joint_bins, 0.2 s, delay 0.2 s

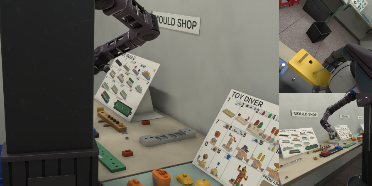R joints 56 48 -93 88 110 -47 -81, 399 -139 143, -1 1 -100, -19 98 1, 35, tips 12 14 104, 17 62 105, 3 62 105, -10 62 102, -23 59 92. Torso joints 854. Base. Camera -1138 18 594, 93 -25 -27, -25 -97 4

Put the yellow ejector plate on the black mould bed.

121 115 127 102 138 129 108 66 128 128 128 128 128 128 128 128 128 128 128 128 128 128 128 128 128 128 128
